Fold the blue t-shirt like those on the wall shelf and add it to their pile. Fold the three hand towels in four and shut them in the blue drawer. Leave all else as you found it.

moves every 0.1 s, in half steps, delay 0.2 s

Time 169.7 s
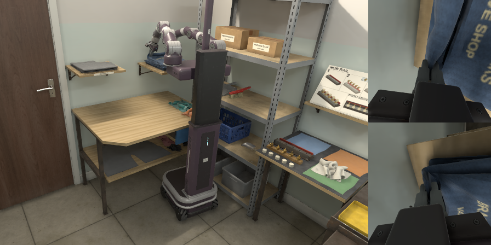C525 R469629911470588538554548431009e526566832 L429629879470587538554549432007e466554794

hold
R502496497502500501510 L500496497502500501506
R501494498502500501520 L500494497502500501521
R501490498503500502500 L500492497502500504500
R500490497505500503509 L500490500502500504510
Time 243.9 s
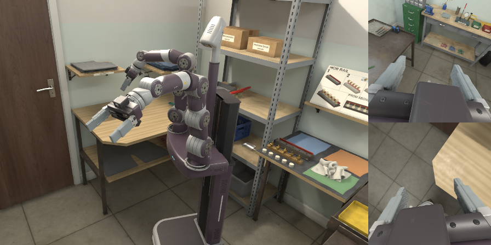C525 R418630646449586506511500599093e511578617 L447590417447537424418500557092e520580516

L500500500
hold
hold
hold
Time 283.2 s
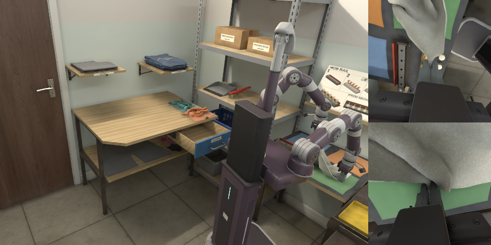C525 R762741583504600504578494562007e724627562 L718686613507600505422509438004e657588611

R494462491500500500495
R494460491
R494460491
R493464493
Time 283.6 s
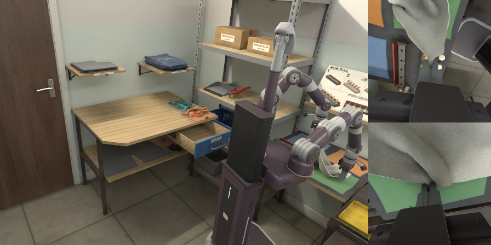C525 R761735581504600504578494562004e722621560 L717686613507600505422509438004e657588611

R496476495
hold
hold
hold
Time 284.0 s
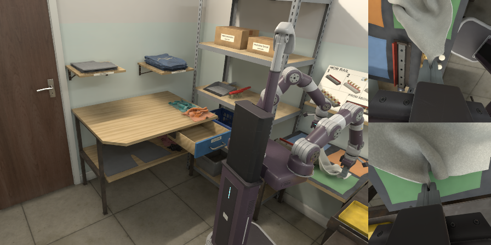C525 R760730580504600504578495562004e720617559 L717686613507600505422509438004e657588611

R497498500
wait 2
R498496499
R495484494501502498500 L497492500
R490470486 L496486502500502500500
R486454478501504498500 L492480504501504498500
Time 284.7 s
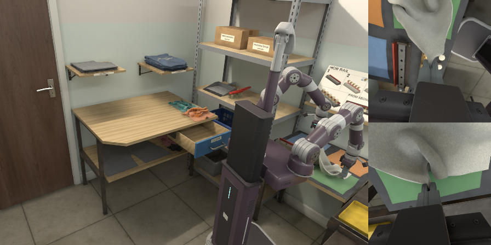C525 R760729580504600504578494562004e720616558 L718686613507600505422508438004e656587611

R484444474501504498500 L491476506502504497500
R481438472500504497500 L491474506502504497500
R481436472500504497500 L492474504501504498500
R481438472501504498500 L492474504501504498500
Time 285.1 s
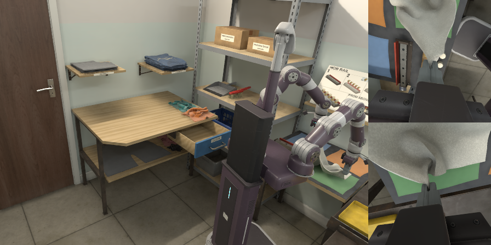C525 R758720575506600505580492560004e714606553 L717682614508599506421510440004e653586611

R484438471502504497500 L492474504501504498500
R484438471502504497500 L489474505501504498500
R482438470501504498500 L489474505501504498500
R481438472501504498500 L491474506501504498500
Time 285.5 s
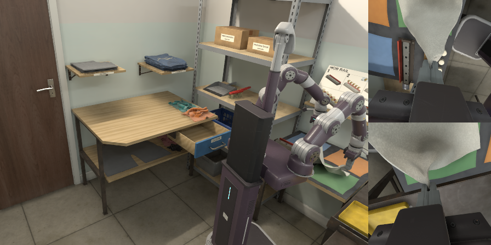C525 R755707569509599506581489558004e706596547 L715677615509599506419511442004e649584612

R481436474501504498500 L493474507502506497500
R481436479502504497500 L490472510503506495500
R480436483503506495500 L487472515503506495500
R479436492502506494500 L485470521503506495500
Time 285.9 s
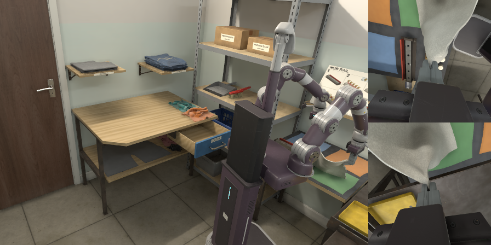C525 R751694563511599507582486555004e696588541 L714671616511599507417513445004e644582612

R478434499503506492500 L483468527505506493500
R477432505505506493500 L481466530506506492500
R474432506506508492500 L482466532507506490500
R474432506504508491500 L482466532506508492500
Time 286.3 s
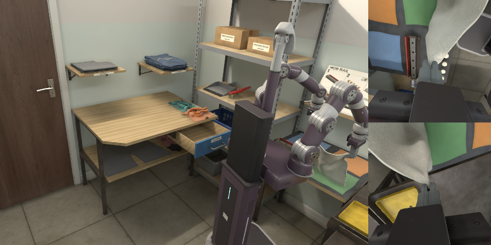C525 R747681562517598509584481551004e683582536 L711665621516598509416518449004e637580613

R477432505504506491500 L482466532506508492500
R477434505505506493500 L481466530506506492500
R477434505505506493500 L481466530507506490500
R477432505506506492500 L482464532507506490500
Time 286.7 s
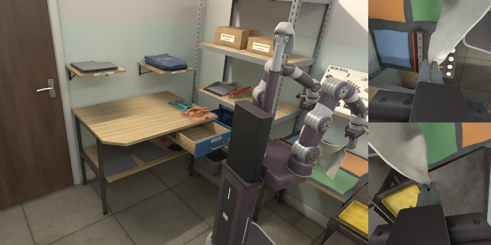C525 R742667563524596512585474546004e670579532 L707658627523597512415525454004e628578613

R477434505506506492500 L482466532506506492500
R481448506505506493500 L485474524505506493500
R487464505 L490482517503504495500
R493482503501502498500 L496490509
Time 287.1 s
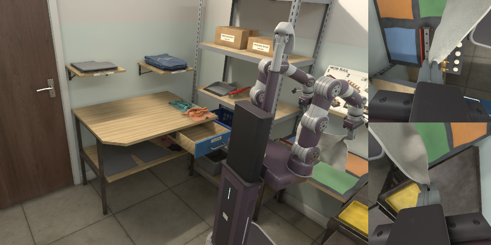C525 R737653564530594514585467541004e660578527 L704651634529595514415532458004e621578613

hold
hold
hold
hold
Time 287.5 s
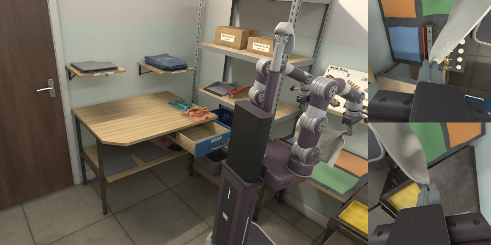C525 R736650565531594514585466540004e659578526 L703650636530594515415534460004e620578612

hold
hold
hold
hold
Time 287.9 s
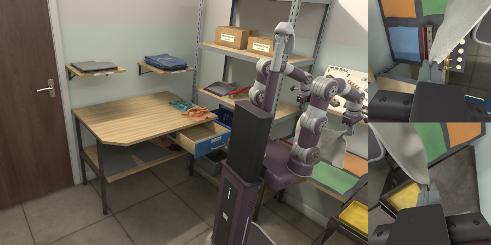C525 R736650565531594514585466540004e659578526 L703650636530594515415534460004e620578612

hold
hold
hold
hold
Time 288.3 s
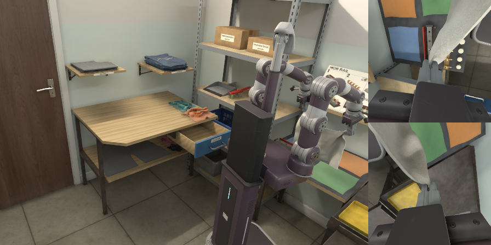C525 R736650565531594514585466540004e659578526 L703650635530594515415534460004e620578612

hold
hold
hold
hold
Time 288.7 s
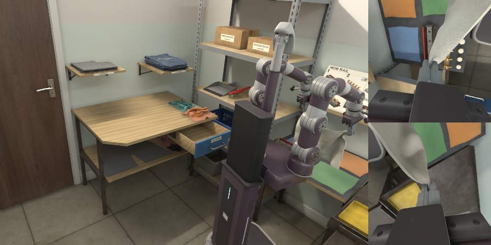C525 R736650565531594514585466540004e659578526 L703650635530594515415534460004e620578612

hold
hold
hold
hold
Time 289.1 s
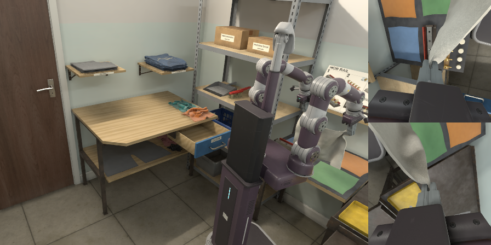C525 R736650565531594514585466540004e659578526 L703650635530594515415534460004e620578612

hold
hold
hold
hold
